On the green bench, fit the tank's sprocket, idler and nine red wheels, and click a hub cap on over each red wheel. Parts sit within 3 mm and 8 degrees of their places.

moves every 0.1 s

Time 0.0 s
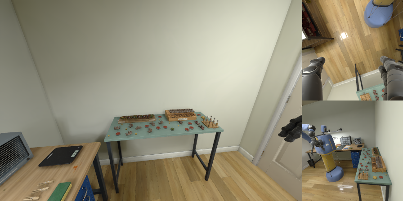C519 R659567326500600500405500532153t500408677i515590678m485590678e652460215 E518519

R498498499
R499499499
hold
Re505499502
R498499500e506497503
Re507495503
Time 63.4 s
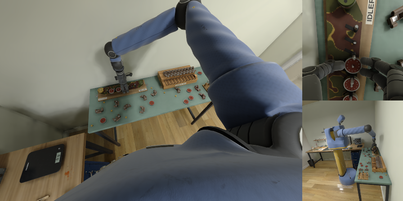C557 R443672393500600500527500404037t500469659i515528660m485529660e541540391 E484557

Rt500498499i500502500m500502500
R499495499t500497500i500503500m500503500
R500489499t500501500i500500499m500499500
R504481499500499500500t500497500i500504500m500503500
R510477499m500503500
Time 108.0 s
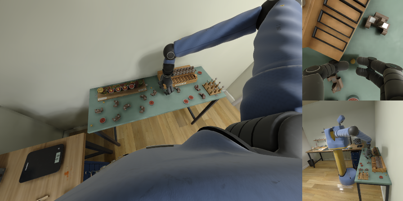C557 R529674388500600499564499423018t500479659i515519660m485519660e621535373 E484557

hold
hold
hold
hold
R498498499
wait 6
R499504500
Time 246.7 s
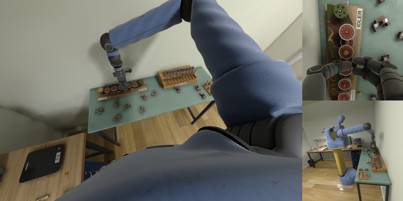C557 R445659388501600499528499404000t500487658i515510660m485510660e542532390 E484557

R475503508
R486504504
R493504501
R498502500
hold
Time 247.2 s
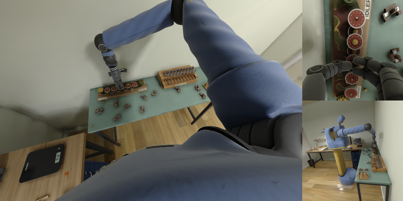C557 R436661391501600500528499404000t500487658i515510660m485510660e536534390 E484557

hold
hold
R499499499
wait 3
R500501499
R499503500
R499504500
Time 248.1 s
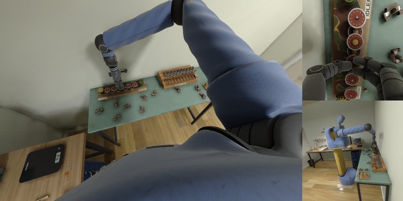C557 R436662392500600500528500404000t500487658i515510660m485510660e535535390 E484557

R499504499
R499504498
R499503499
R500501499
hold
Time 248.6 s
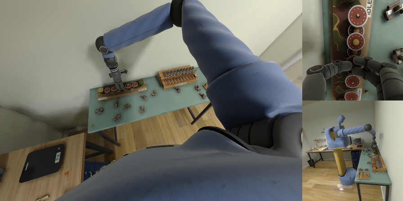C557 R435664392500600500528500404000t500487658i515510660m485510660e535536390 E484557

hold
hold
R499499499t500499500i500501500m500501500
R499498499t500496500i500504500m500505500
Rt500495500i500506500m500507500
R500495499t500495500i500506500m500507500e500497500
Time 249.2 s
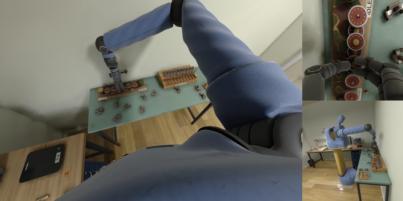C557 R435664392500600500528500404007t500484658i515514660m485514660e535536390 E484557

R500492498e501495500
R500490496m500501500e502494500
R501492493
R502494490
R502498488
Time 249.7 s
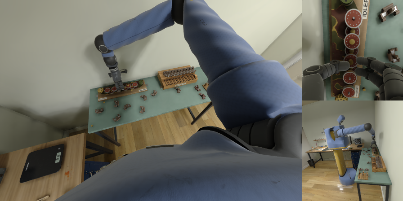C557 R436661389500600500527500404014t500481658i515517660m485517659e536534390 E484557

R502502490
R501506495
R500511498
R499514499t500500501
R500520498
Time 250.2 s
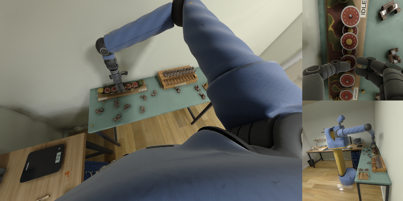C557 R436664388500600501527501404012t500483654i515517660m485517659e536536390 E484557

R500524496t500498505
R501523495t500497508
Rt500496511i500499500m500500501
Rt500496513
Rt500495514i500498500
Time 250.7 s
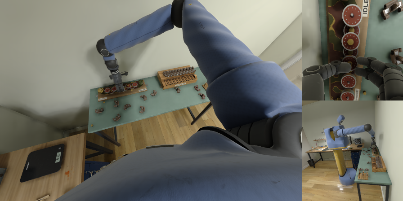C557 R436665390499600502527502404010t500486649i515519661m485517659e535537391 E484557

R501518493t500488515i500502499m500505501
R501504492t500486516i500502499m500506501
R501489492t500490514i500499500m500503501
R497484490t500494506i500498500m500498500e499489499
R491483485t500498500i500499500m500498499
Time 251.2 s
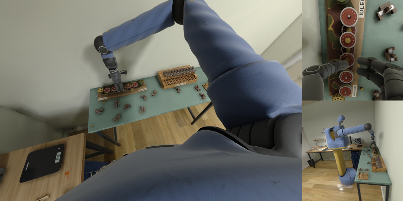C557 R436660386500600500527500404019t500478661i515518660m485520660e536534390 E484557

R483487472t500502497m500499500
R477493461
R472499454e466494493
R471503452e458486489
R471505453e459496489
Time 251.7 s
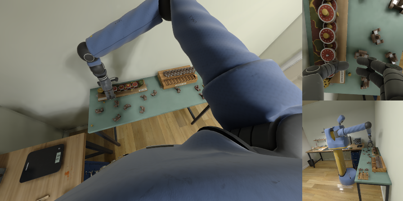C557 R423659364501600500527500404018t500479659i515519660m485519660e521529386 E484557

R471506452e463506490
R472508452e464513490
R472507454e464515489
R472508453e463513487
R471510452
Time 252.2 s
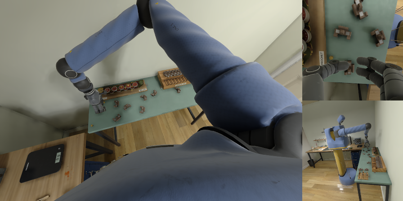C557 R408663339501600500527500404018t500479659i515519660m485519660e500534380 E484557

R471511452
R471512453
R474514455
R476515459
R481514468
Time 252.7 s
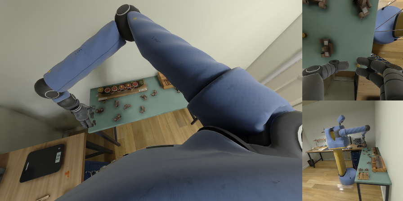C557 R394671316501600500527499404018t500479659i515519660m485519660e479542370 E484557

R487512477
R493509488
R498506494
R500503497
hold
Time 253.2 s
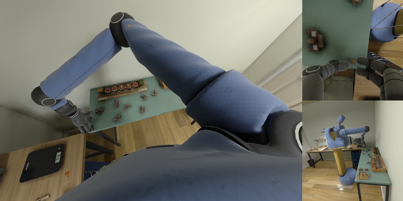C557 R391675312501600500527500404018t500479659i515519660m485519660e473547366 E484557

hold
hold
hold
R501499500
R502499500
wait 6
R499502499
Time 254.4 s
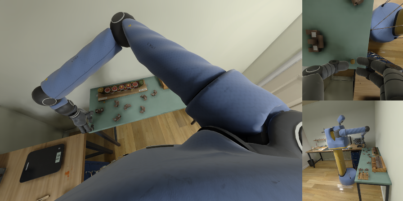C557 R391675312501600500527500404018t500479659i515519660m485519660e474547366 E484557

R499504500
R498505500
R498504500
R499506500e497501499
R500508500e498503499
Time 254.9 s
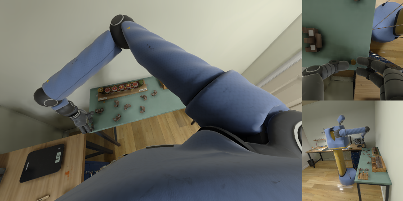C557 R391678312501600500527499404018t500479659i515519660m485519660e473548366 E484557

R500508499
R501507499t500504500i500496500m500495500
R501504499t500505500i500495500
R501502499i500495500m500495500
Rt500503500i500495500m500495500
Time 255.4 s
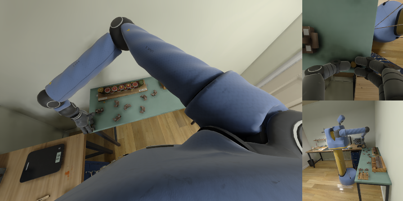C557 R390681312500600500527500404009t500484658i515514660m485515660e472550365 E484557

Rt500503500i500495500m500495500
Rt500503500i500495500m500496500
Rt500503500i500495500m500496500
Rt500499500i500501500m500501500
Rt500500499i500500499m500500499
